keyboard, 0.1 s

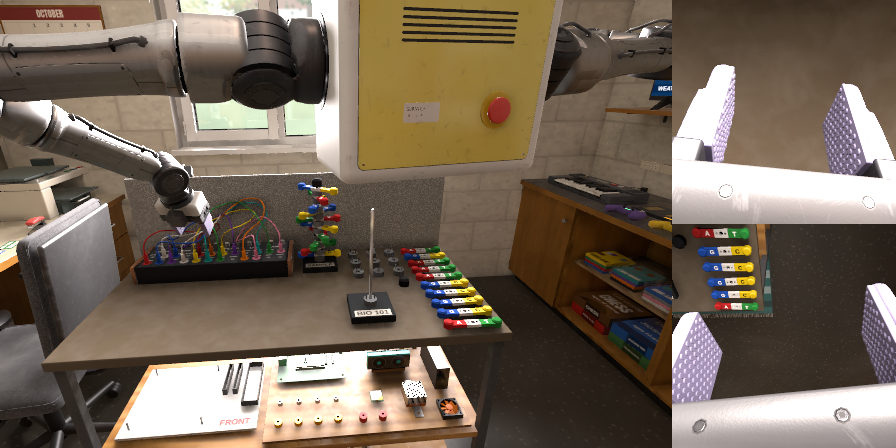R 446 57 1024, 0 100 0, 97 0 25, 94. L -352 306 791, 2 87 49, 100 2 -8, 59. Camera 528, 0 36 93, 100 1 0

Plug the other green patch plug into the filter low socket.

L> s1
